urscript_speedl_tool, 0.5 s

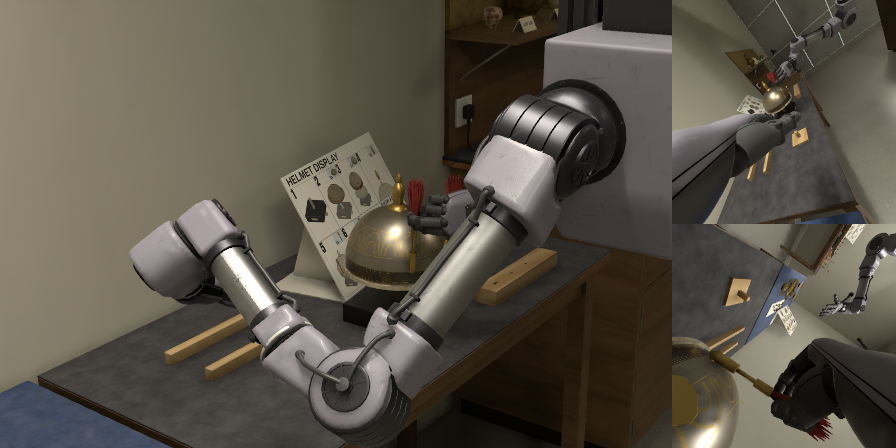R 133 637 1784, -83 9 55, -54 5 -84, 9, tips 15 33 124, 21 56 126, 5 57 125, -12 43 56, -28 40 51. L -160 630 1279, 6 98 18, -39 19 -90, 42, tips 69 -88 86, 30 -140 101, 5 -149 106, -20 -141 101, -44 -119 89. Base. Camera 1674, -1 34 94, 100 3 0

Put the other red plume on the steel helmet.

speedl(in_tool([0.025, 0.000, 0.004, 0.00, 0.00, 0.00]), a=5) # right
rq_move(255) # right
set_thumb([0.000, 0.000, 0.000]) # right
set_index([0.000, 0.000, 0.000]) # right
set_middle([0.000, 0.000, 0.000]) # right
set_ring([0.000, 0.000, 0.000]) # right
set_little([0.000, 0.000, 0.000]) # right
speedl(in_tool([0.000, 0.000, 0.000, 0.00, 0.00, 0.00]), a=5) # left
rq_move(145) # left
set_thumb([0.000, 0.000, 0.000]) # left
set_index([0.000, 0.000, 0.000]) # left
set_middle([0.000, 0.000, 0.000]) # left
set_ring([0.000, 0.000, 0.000]) # left
set_little([0.000, 0.000, 0.000]) # left
set_base([0.000, 0.000, 0.000])
